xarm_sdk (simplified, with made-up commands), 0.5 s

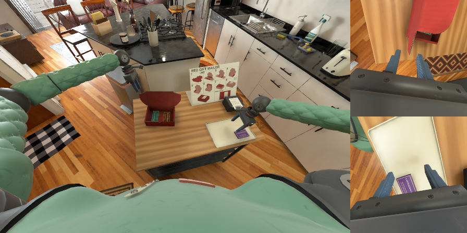R 521 -430 105, -2 26 -97, 100 7 0, 72. L 781 227 218, -20 -23 -95, -98 7 19, 38. Base. Head -3 54. Camera 135 -6 778, 58 -3 -82, -5 -100 0
right.set_servo_cartesian([521.2, -430.3, 104.8, -179.9, -15.0, 94.0])
right.set_gripper_position(555)
left.set_servo_cartesian([781.1, 227.1, 218.1, 168.9, -14.1, -91.4])
left.set_gripper_position(293)
base.move(0.0, 0.0, 0.0)
head.move(-2.6, 54.4)

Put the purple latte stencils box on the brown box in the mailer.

right.set_servo_cartesian([501.2, -507.5, 70.0, -179.8, -14.9, 101.2])
left.set_servo_cartesian([781.6, 227.1, 217.6, 168.8, -14.1, -91.4])
head.move(-2.5, 54.2)
